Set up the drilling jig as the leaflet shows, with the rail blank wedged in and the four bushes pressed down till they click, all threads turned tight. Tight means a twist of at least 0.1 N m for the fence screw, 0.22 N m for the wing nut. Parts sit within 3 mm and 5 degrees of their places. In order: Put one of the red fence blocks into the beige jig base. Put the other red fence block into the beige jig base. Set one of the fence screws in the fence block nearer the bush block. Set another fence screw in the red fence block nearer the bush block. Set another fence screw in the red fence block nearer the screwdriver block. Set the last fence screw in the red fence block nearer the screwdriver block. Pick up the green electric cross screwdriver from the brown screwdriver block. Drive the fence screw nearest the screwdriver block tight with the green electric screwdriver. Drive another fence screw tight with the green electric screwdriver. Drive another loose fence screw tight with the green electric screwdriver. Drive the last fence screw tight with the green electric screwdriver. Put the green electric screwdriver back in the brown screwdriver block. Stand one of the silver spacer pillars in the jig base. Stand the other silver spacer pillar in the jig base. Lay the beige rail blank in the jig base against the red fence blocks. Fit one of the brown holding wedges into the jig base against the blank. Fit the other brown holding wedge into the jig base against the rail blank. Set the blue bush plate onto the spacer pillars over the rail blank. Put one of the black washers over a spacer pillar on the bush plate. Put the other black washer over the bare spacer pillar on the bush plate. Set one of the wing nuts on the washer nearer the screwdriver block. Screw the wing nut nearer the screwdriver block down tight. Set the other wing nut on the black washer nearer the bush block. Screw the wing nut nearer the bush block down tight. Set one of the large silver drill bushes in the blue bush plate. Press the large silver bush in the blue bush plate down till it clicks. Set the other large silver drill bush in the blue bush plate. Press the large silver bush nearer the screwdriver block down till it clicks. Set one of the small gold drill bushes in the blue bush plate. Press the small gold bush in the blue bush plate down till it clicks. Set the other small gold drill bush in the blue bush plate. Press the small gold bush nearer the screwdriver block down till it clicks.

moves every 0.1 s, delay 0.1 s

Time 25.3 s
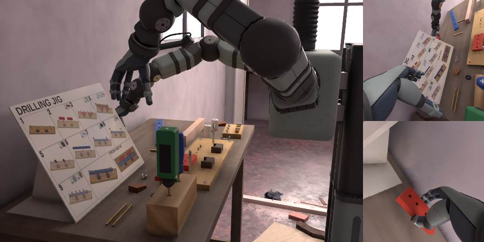C513 R441589581500600500400500509034t512516604i520563605m505563605r491535547e528513594 L477534461500600500569500428081t513510603i518411604m503411605r489410602e538504401

hold
hold
R502500501
B499500500
B493496500
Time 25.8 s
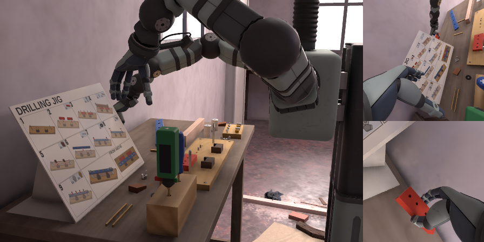C513 R440586581500600500400500509034t512516604i520563605m505563605r491536547e529511594 L477534461500600500569500428081t513510603i518411604m503411605r489410602e538504401

B481490500
B468484500
B457479500
B450475500
